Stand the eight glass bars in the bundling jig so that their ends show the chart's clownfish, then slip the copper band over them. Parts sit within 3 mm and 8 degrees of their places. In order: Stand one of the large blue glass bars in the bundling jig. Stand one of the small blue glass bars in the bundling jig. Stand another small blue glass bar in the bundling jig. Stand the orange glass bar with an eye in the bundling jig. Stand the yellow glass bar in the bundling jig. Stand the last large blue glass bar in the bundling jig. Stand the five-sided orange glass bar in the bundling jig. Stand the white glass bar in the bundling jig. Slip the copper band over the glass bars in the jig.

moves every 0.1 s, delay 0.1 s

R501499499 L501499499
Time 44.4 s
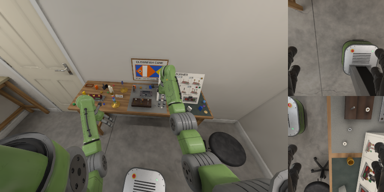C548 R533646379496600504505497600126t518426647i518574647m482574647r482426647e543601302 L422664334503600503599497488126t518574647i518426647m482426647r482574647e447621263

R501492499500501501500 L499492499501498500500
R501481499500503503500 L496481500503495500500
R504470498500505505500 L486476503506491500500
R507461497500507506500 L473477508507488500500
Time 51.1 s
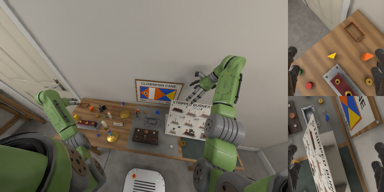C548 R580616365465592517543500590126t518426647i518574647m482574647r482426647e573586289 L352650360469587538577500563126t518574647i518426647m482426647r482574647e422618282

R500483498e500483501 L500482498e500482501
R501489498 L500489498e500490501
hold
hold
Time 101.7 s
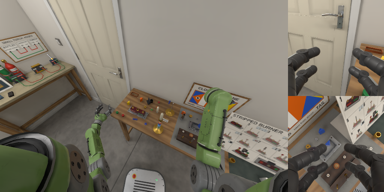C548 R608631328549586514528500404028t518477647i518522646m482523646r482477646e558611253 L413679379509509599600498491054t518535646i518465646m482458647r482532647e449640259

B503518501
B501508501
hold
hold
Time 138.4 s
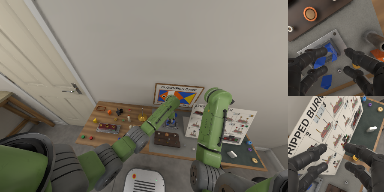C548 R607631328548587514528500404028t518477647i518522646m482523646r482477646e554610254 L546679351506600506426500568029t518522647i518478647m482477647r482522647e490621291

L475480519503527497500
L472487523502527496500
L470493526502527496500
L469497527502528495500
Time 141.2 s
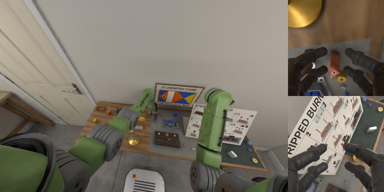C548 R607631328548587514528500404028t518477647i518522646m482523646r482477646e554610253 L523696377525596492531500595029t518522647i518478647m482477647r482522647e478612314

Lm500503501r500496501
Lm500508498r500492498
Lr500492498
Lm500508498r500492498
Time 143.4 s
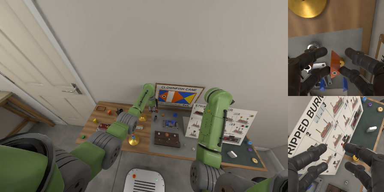C548 R607631328548587514528500404028t518477647i518522646m482523646r482477646e554610253 L523681376526596494527499596029t518522647i518478647m482485645r482514645e476616310

L504478489499477500500
L510478483499473500500
L515482478499471500500e503514476
L519488474499471500500e505514475
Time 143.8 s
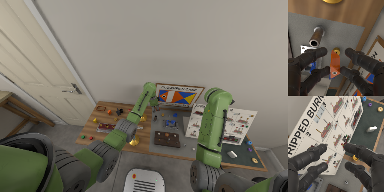C548 R607631328548587514528500404028t518477647i518522646m482523646r482477646e554610253 L526671371527596503491500600029t518522647i518478647m482485645r482514645e475620302

L522493473500471500500
L523495473500470499500
L523499473499470499500
L523501474499471500500
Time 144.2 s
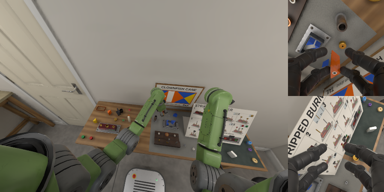C548 R607631328548587514528500404028t518477647i518522646m482523646r482477646e554610254 L536668360524596515447500585029t518522647i518478647m482485645r482514645e477626291

L524503475500471500500
L524506475500470499500
L522511477500471499500
L520516480500471499500
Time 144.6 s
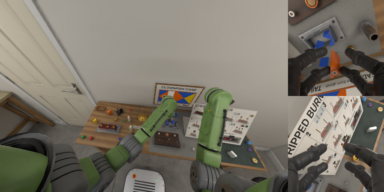C548 R607631328548587514528500404028t518477647i518522646m482523646r482477646e554611254 L546671350515596524416500553029t518522647i518478647m482485645r482514645e482627283

L514519487500474500500
L508520493500478500500
L503521496500484499500
L501520498500491499500
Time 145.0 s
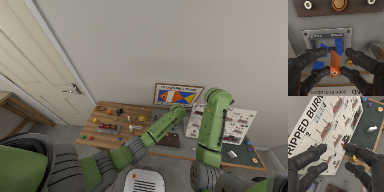C548 R607631328548587514528500404028t518477647i518522646m482523646r482477646e554611254 L552680345505596527402500519029t518522647i518478647m482485645r482514645e488626281

L500518499
L499514499
L498508498
hold
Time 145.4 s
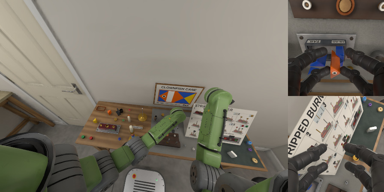C548 R607631328548587514528500404028t518477647i518522646m482523646r482477646e554611254 L552687345504596527401500514029t518522647i518478647m482485645r482514645e489627280

hold
L499499500501499500500
hold
L499499499
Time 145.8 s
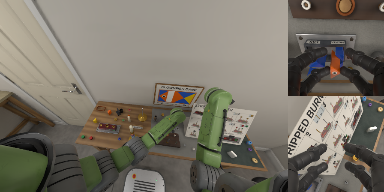C548 R607631328548587514528500404028t518477647i518522646m482523646r482477646e554611254 L552688345504596528401500513029t518522647i518478647m482485645r482514645e489627280

hold
L497501500
L496503501
L496505500
L497506499
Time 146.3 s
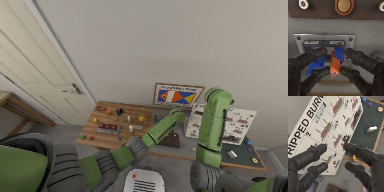C548 R607631328548587514528500404028t518477647i518522646m482523646r482477646e554611254 L551689346504596528401500513029t518522647i518478647m482485645r482514645e488628280

L498507499
L498507499
L498507499500499500500
L498507499
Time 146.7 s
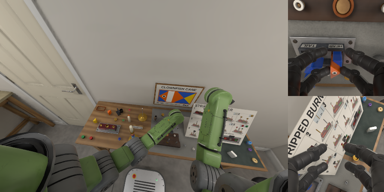C548 R607631328548587514528500404028t518477647i518522646m482523646r482477646e554611254 L551692346504596528401500513029t518522647i518478647m482485645r482514645e488628280

L499506499
L498506499
Lr500495498
hold
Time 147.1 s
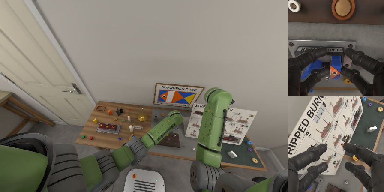C548 R607631328548587514528500404028t518477647i518522646m482523646r482477646e554611254 L551695346503596528401500512029t518522647i518478647m482485645r482514645e488629280

hold
Lm500497499r500503499
hold
Lm500497499r500503499
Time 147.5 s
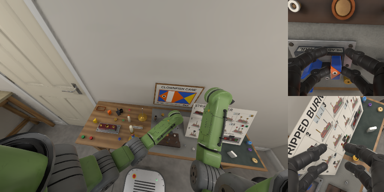C548 R607631328548587514528500404028t518477647i518522646m482523646r482477646e554611254 L550695346503596528401500513029t518522647i518478647m482484644r482516645e488629280

Lm500496500r500505500
Lm500493501r500506501
Lm500494502r500504502
Lm500497502
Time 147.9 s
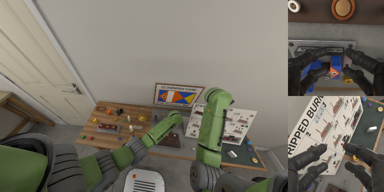C548 R607631328548587514528500404028t518477647i518522646m482523646r482477646e554611254 L550695346503596528401500513029t518522647i518478647m482478644r482522645e488629280

hold
Lm500500501
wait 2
L499486499m500502500
L499472499500499500500
L500463499500492500500
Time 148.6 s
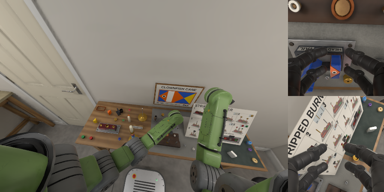C548 R607631328548587514528500404028t518477647i518522646m482523646r482477646e554610254 L551693346504596528401500513029t518522647i518478647m482476646r482523646e488629280

L499460499500484500500
L491455500501477498500e503490502
L478454501503473496500e496496499
L463462502503470496500
